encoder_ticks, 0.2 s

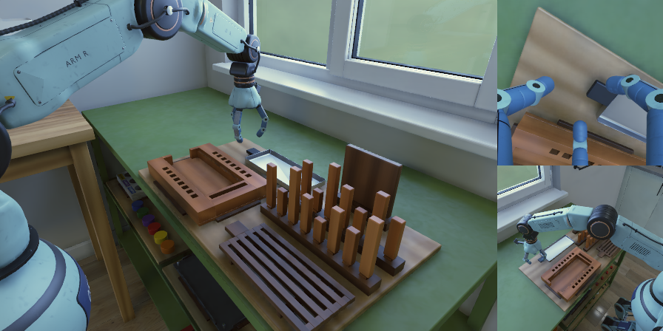R joints -22 57 51 -4 64 114, 605 258 76, 0 0 -100, 0 -100 0, 65, tips 0 -40 146, 35 20 147, -35 20 147. Torso joints 270. Base. Camera 72 -510 466, 51 72 -47, 81 -59 -2
1792,2694,2630,2008,2781,3346,65,0,-40,146,35,20,147,-35,20,147,270,0,0,2048

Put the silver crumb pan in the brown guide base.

1818,2664,2677,2014,2767,3324,65,0,-40,146,35,20,146,-35,20,146,270,0,0,2048
